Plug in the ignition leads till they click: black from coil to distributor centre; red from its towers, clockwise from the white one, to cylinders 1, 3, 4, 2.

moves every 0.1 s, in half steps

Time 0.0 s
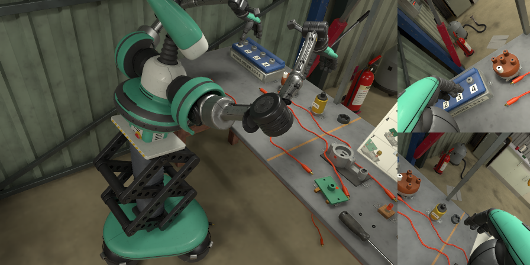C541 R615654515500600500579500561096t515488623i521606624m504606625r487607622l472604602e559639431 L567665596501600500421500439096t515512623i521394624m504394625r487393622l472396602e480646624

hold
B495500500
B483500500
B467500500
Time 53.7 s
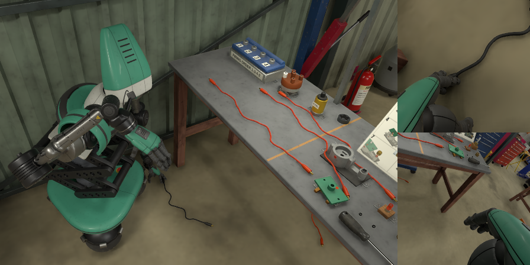C541 R473693436501600500597500475096t515488623i521606624m504606625r487607622l472604602e384695424 L446932607464592483414460469082t516459624i524378616m505347602r486378616l473417609e434795608

Li500497498m499507508
Li500497498m499507507
L499500502t500499499m499507507
Lm499507507
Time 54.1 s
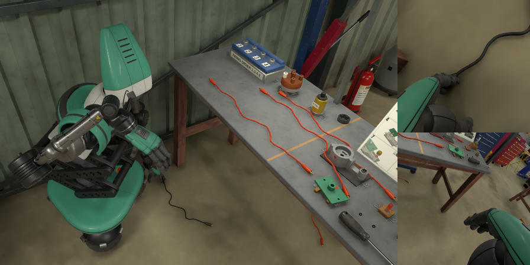C541 R473693436501600500597500475096t515488623i521606624m504606625r487607622l472604602e384695424 L446932607464592483414461469080t516459623i525377616m504351607r486378616l473417609e434795608

Li499497498m498507507r500499499
Li498497498r500498499
hold
Lt500501501r500496498
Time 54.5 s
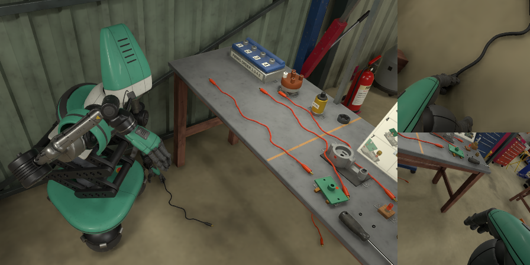C541 R473693436501600500597500475096t515488623i521606624m504606625r487607622l472604602e384695424 L446932607464592483413461469079t516458623i524378616m503351607r486379616l473417609e434795608

Lr500496498
Lt500502501r500495497
L500500500
Li500497497r501495497
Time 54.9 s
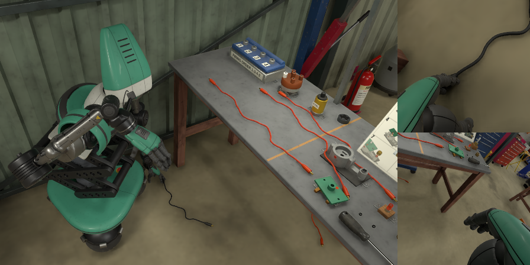C541 R473693436501600500597500475096t515488623i521606624m504606625r487607622l472604602e384695424 L446932607465592484413461469081t515460624i523378616m502350607r486378616l473417609e434795608

Li501497498r501494497
hold
Lt500499500i502493496r500495496
Li502495497r500497497
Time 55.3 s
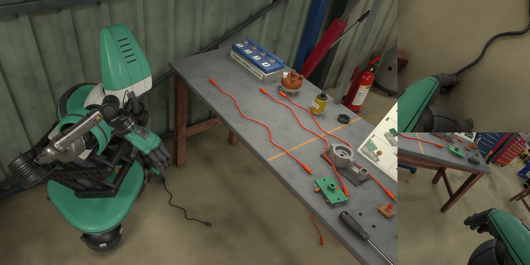C541 R473693436501600500597500475096t515488623i521606624m504606625r487607622l472604602e384695424 L445932607465592484413461469082t515460624i525377615m502350606r486377615l473417609e434795608

L500498500i501496498
L500494500i500497497r499498499
L500488500i498497497
L502482501i497496497r499499500e505484561
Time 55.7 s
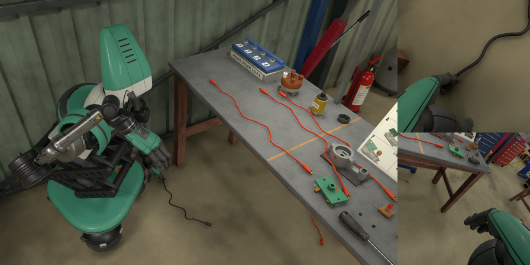C541 R473693437501600500597500475096t515488623i521606624m504606625r487607622l472604602e384695424 L446930607464592483414461469080t515459624i525377615m501352608r485379616l473417609e435793614

L502476501i496492495r500500501e503482560
L502474501i496492495
L497480500i497493495r501498499
L497490500i497496497r501494497
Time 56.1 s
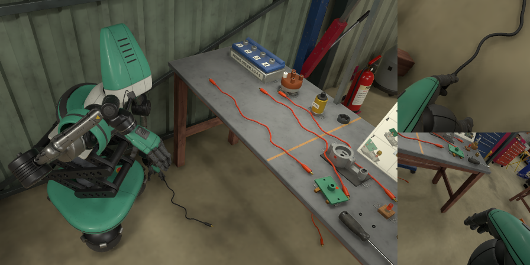C541 R473693437501600500597500475096t515488623i521606624m504606625r487607622l472604602e384695424 L446926607464592483414461469082t515459624i524373613m499351608r486381617l473417609e436790624

Li498497498r501493496
Li499497497m503507506r500494496
Li500497498
Li502497497r499496497
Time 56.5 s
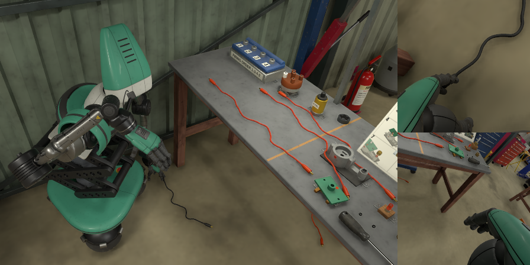C541 R473693436501600500597500475096t515488623i521606624m504606625r487607622l472604602e384695424 L446926607464592483414460469082t515459624i523375614m500351607r487379616l473417609e436790625

Li503496497r498495497
Li503497497r497495497
Li502493494r497494497
Li500493494r498495497
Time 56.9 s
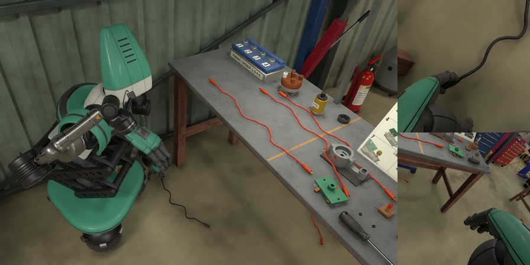C541 R473693436501600500597500475096t515488623i521606624m504606625r487607622l472604602e384695424 L446926607464592483414460469082t515459624i527370610m502355611r484376614l473417609e436790625

Li499493495m499504504r501497499
Li499496497m499505504r503500500
Li499497498m499506505r505501501
Lt500501500i500498498r506502501
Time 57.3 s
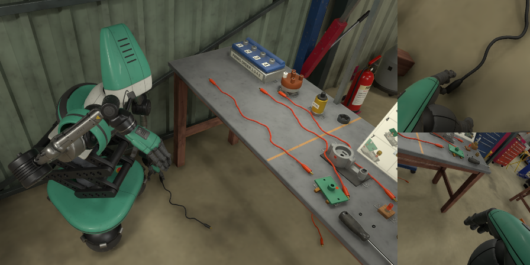C541 R473693436501600500597500475096t515488623i521606624m504606625r487607622l472604602e384695424 L446926607464592483414460469083t515460624i525364605m501360615r487377615l473417609e436790625

Lm499504503r503501501
Lt499502500i500499499r499501500
Li499503503m503494495r497499499
Lt500501500i498503503m503493494r497498499
Lt500499500m503493494
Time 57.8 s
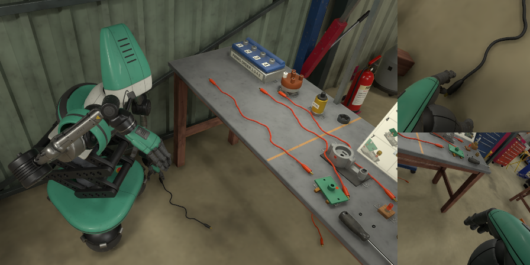C541 R473693436501600500597500475096t515488623i521606624m504606625r487607622l472604602e384695424 L446926607464592483414460469085t515461624i525365606m503357612r487377615l473417609e436790625

Lt501498500i499503503m501494494
Lm500494494
Li500504504m500494494
Lt500501500i500506505m500496495
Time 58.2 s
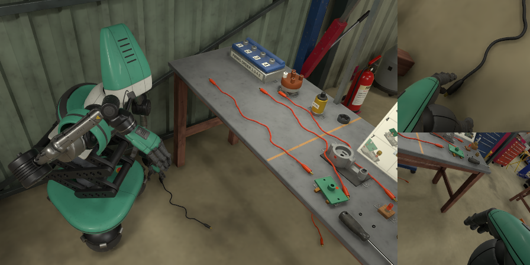C541 R473693436501600500597500475096t515488623i521606624m504606625r487607622l472604602e384695424 L446926607464592483414460469086t516460624i524369610m504349605r486376615l473417609e436790625

Lt499502500i499506505
Lt499503500i499506504
Li499507504
Li500503502
